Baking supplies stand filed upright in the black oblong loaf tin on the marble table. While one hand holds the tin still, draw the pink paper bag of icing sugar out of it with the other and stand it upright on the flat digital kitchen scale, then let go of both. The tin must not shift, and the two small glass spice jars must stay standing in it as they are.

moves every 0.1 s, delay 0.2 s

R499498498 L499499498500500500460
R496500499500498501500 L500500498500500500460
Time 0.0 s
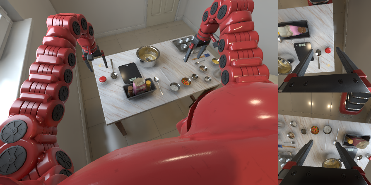C559 R580625382500600500406500465080e581561333 L439633370500600500407500465080e434565321

R492503499500495502500 L502503497500500499460
R483507501501489505500 L505507496500500499460
R474511502502484508500 L507512495499500498473
R464514502502478511500 L512517494499500497500
R456516502503473514500e496513505 L517522493498501495500e503510501
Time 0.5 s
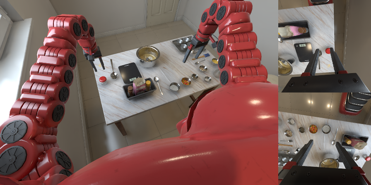C559 R576627383496600500410496456080e580563334 L440635370501600500407501464024e434567321

R452515501504470515500 L523525490498501494500
R449514501504469516500e497510503 L529527487497501493500e504508499
R447513499505469517500 L533528485497500492500
R446513497505469517500 L534529484498500492500
R445513496506469518500 L535531484498500492500
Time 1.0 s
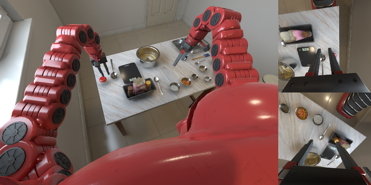C559 R558633384476597499436483425080e578568335 L449645366508600496406506465024e435571320

R444515494506470518500 L533533484498501492500
R444517492507470518500 L531535484498501493500
R443520490508470518500 L527536486499500493500
R443524489508470518500e487512511 L525537487499500494500
R442529487509471519500e486509512 L522536488499500495500e504518499
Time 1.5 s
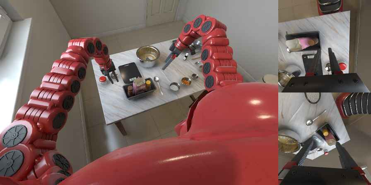C559 R536640382456589492477480405080e573580339 L462658361518598493407514465024e438580318

R444535485509472519500e485515513 L519533490499500496500e506522501
R444541484509473519500 L515530492500500497500
R449543485509476517500 L512526492500500497500
R454543484508480515500 L509523494
R465537486507485512500 L507518495500500498500
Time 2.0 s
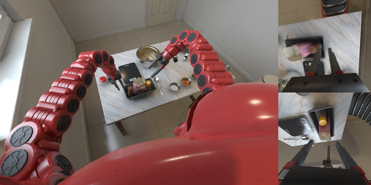C559 R514654377439577480520490402080e566591343 L469672357523597491408519465024e440589318

R474530487505489509500e486530505 L506513496
R485520491503493505500e491514506 L504507497
Re494506504
hold
R498500499
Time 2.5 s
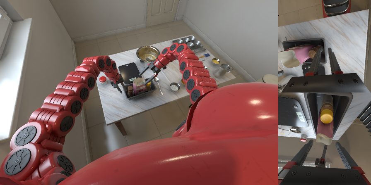C559 R504666373434571474535499406080e561602345 L472678356525596491409520465024e442593318

L499499498
hold
hold
R498501498 L500501498
R496506497 L501505498
R493514496501500500500 L503513498
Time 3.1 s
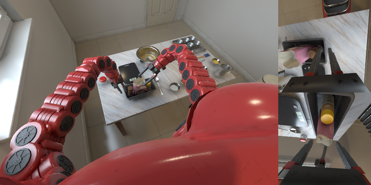C559 R504666374434571475535500407080e561602345 L472678356525596491409520465024e442593318

R490522495 L505521497
R487528495 L506527497
R486530494 L507529496
R486529494 L507527495
R489526494 L505523495
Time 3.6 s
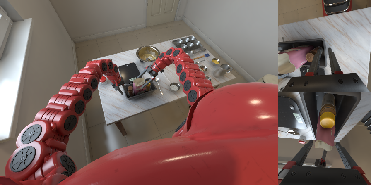C559 R500675372434571475536500407080e558608345 L474686356525596491409521465024e444598319

R491520495 L504517496
R493513497e493508501 L503512497501500500500
R496508498 L502507498
hold
hold
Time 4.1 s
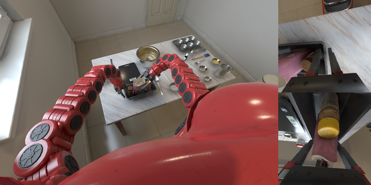C559 R496683371434571475536500407080e554613345 L476693355525596491409521465024e446603319

hold
R500498498
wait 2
L499498498
L499497498
hold
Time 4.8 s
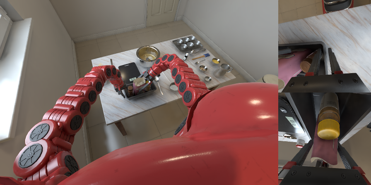C559 R496683371434571475535500407080e554613345 L476693355525596491409521465024e446603319

hold
hold
R500499499500500500460 L500499498500500500476
R500499499500500500460
R499498498500500500460
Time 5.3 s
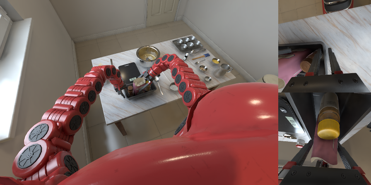C559 R496683371434571475535500407080e554613345 L476693355525596491409521465021e446603318

R499498499500500500460
R499498498500500500490
R499498498500500500490
R499498498500500500490
hold
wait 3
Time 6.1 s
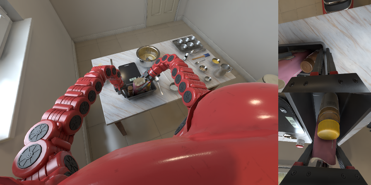C559 R496683371434571475535500407060e554613345 L476693355525596491408520465010e446602318

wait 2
R499493499
R499486499
R500474499
R500462499
R500445501
R497437506500501501500e505464504
R489438524500506501500e497468513
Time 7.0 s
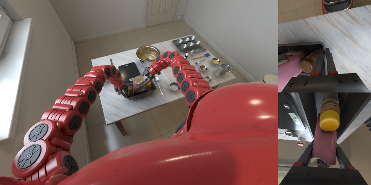C559 R496674371434571475535500406060e556606344 L476693354525596491408520465010e446602318

R480447544501513501500e488475519
R472464560501522501500e482482522
R469479566501529500500e478488519 L499498499
R472490565501534500500e480487513
R476495560500537500500
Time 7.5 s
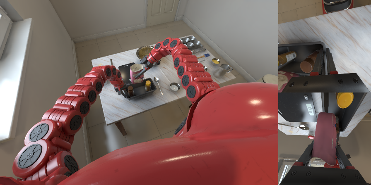C559 R489657388430571488517500401060e552596349 L476693354525596491408520465010e446602318

R479497554500537500500
R482499550500538500500
R485501548500538500500
R486504546500538500500
R487509545500537500500
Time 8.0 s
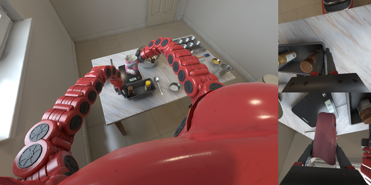C559 R481658408432571519473500404060e546593350 L476694354525596491408520465010e446603318

R489513543500536499500
R491519537500531500500
R493526527500525500500
R496524516501517500500
R499521506
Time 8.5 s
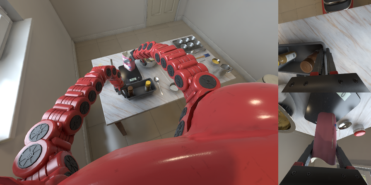C559 R475667427449571549430500429060e528591353 L476694354525596491408520465010e446603318

R501513500
hold
hold
hold
hold
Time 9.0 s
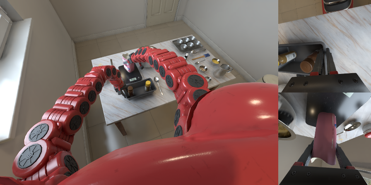C559 R475673429454571554424500435060e523596353 L476694354525596491408520465010e446603318

hold
hold
R500494497
R500493496
hold
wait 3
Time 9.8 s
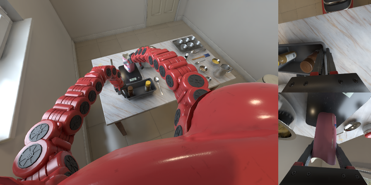C559 R475673429454571554424500435060e523596353 L476694354525596491408520465010e446603318

R500499497
R500503497
R500508497
R501511498
R501511498
R501510497
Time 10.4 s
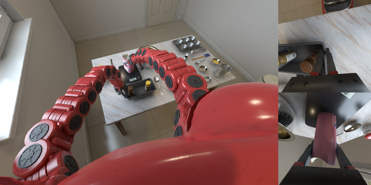C559 R475676429454571554424500435060e523599353 L476694354525596491408520465010e446603318

R500506497
R501502497
hold
R500497497
hold
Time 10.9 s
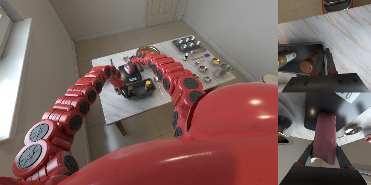C559 R475680429454571554424500435060e523603353 L476694354525596491408520465010e446603318

hold
R501495497
hold
hold
hold
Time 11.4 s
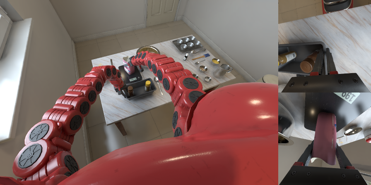C559 R475680429454571554424500435060e523603353 L476694354525596491408520465010e446603318

R500498498500500500520 L500498498500500499516
hold
hold
hold
hold
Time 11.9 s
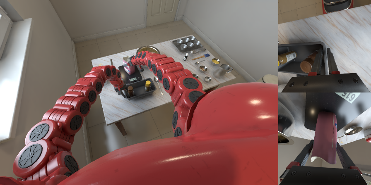C559 R475680429454571554424500435080e523603353 L476694355525596491408521465026e446603318

R500494499 L499496500
R500487499 L497490500
R499472499 L494480500
R498458498 L491469501
R500446498 L485463499
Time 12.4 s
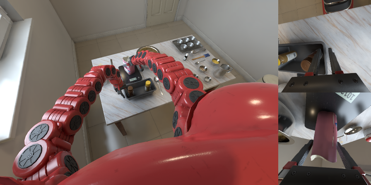C559 R475677429454571554424500435080e523600353 L475692355526596491409521465026e445602318

R501440498 L477461497
R501442498 L472466493
R501446498 L470473491
R500458497 L474482492
R500470498 L481489493
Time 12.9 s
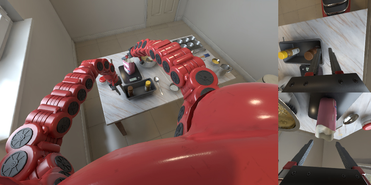C559 R475656429454570554424501435080e524581353 L466678354525596491409521465026e437592315

R500481499 L489494495
L495496497
R500495498
hold
hold
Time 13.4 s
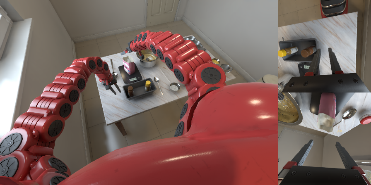C559 R475649429454571554424500435080e524575352 L462676353526596491409521465026e434590314

hold
hold
hold
hold
hold
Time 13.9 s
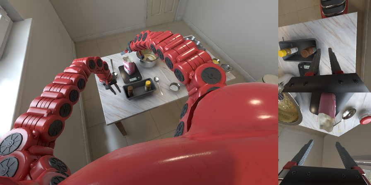C559 R475648429454571554424500435080e524575352 L462676353526596491409521465026e434590314

hold
hold
hold
hold
hold
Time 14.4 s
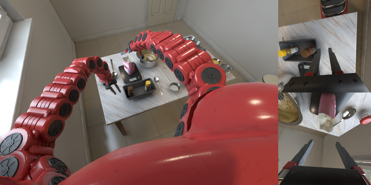C559 R475648429454571554424500435080e524575352 L462676353526596491409521465026e434590314

done
